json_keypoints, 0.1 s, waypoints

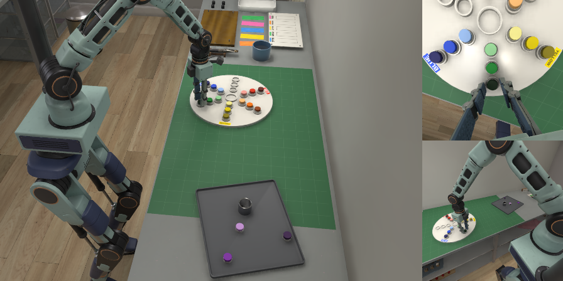R 411 342 869, -1 0 -100, 61 -79 -1, 35. Base. Camera 585 -940 1867, -7 72 -69, 99 10 0
{"arm": {"points": [412.0, 341.5, 989.2, 394.1, 363.9, 869.5, 428.1, 320.0, 869.0]}, "base": [0.0, 0.0, 0.000]}

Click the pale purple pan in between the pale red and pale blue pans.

{"arm": {"points": [412.2, 338.0, 1002.5, 395.3, 361.2, 882.7, 428.6, 316.9, 882.2]}, "base": [0.0, 0.5, 0.000]}
